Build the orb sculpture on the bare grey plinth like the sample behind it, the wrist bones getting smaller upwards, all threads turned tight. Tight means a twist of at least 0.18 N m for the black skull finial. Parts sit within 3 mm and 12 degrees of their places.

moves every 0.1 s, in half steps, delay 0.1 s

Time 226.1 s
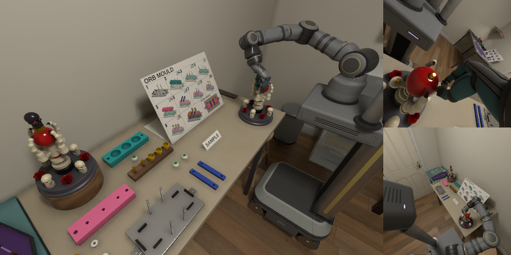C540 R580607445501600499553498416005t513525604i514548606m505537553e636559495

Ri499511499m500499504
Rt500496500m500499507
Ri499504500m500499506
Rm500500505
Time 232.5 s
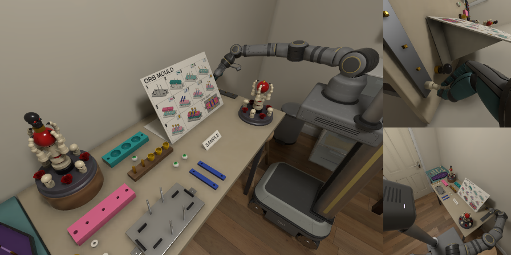C540 R535637524463588529438500421002t513526605i514546606m505536562e635581497

Rt500507498m500500497
Rt501507498i501494498m500500497e500508500
Rt501508498i501492497
R500496502m500500497e500514500
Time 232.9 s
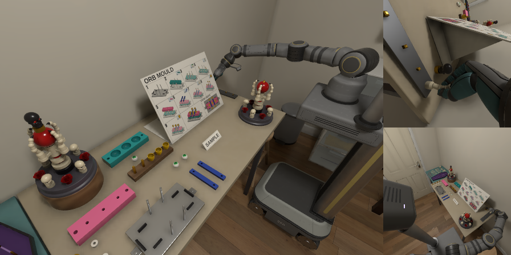C540 R535637523463588529439500421001t512528604i513547606m505537558e635582497

R500482502t501508498
R502462500500502500500t501507498i501494498m500500497
R509438491500506500500t501505498i501495498
R521422479500512500500m500500499
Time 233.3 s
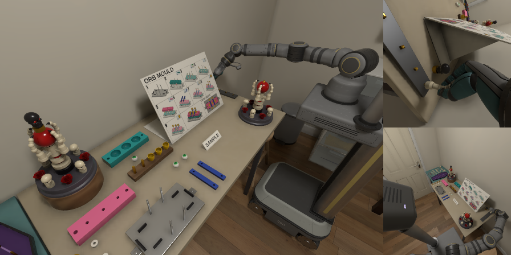C540 R535634524463588529438500421001t512528605i514546605m505537555e635582497

R540420457500524500500t501505499m500500501
R557428439500536500500t501506499
R569440425500544500500t501507498i501493498e601370525
R574452418498550498500t501509498i501492498m500500499e578348494
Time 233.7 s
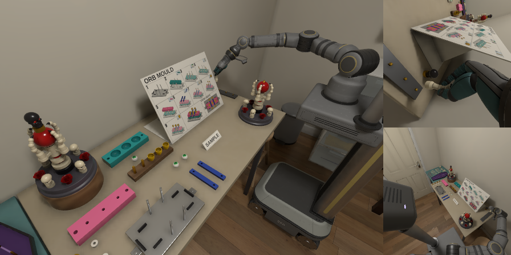C540 R540621518467588535428500431002t513527605i514547605m505537556e647571504

R572462416498552498500t501509497i501491497m500501498
R570472418498554498500t502510497i502490496
R567476425498554498500t501511497i502488496m500501498e491316378
R566478429496554501500i502489496e483344361
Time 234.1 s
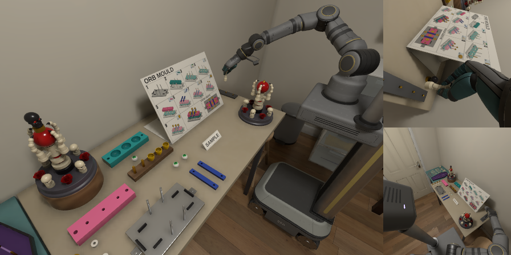C540 R552615505478588543412501453001t513528604i514546605m505538554e656545499

R561478434496556501500e491386376
R557480439496556503500t502511497e501420399
R555480439498556502500e506446422
R554482441498556502500
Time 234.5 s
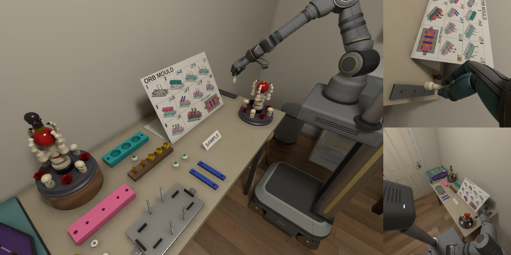C540 R562612495491588546402501481001t512528605i514546606m505538553e654524480

R554484441500556500500
R555484439500556500500t501509497i501491496
R557484437500556500500t501508498i501492497
R561482434500556500500t501507498i501493497
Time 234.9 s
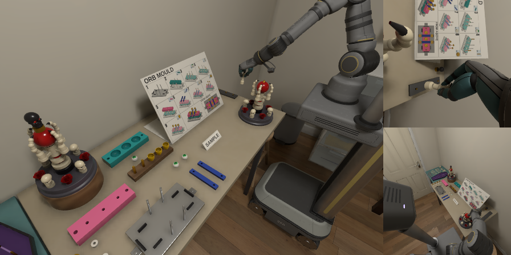C540 R571609486505588547401500511001t513528605i514546605m505538553e656518470

R564480431500554500500t501508498i501492497
R568478429500554498500t502510497i502491496
R572474426500554498500t502511497i502489496
R572472426500552498500t502511496
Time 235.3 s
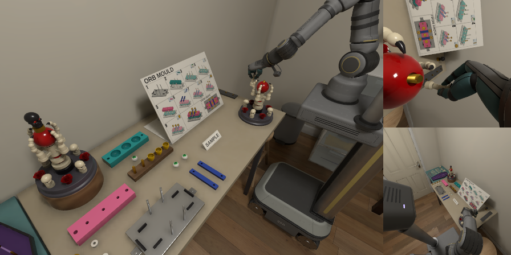C540 R581606475518588544408499539002t513528605i514546605m505538553e657514460

R565474433500544498500
R552478445500532498500
R533486465498520498500
hold
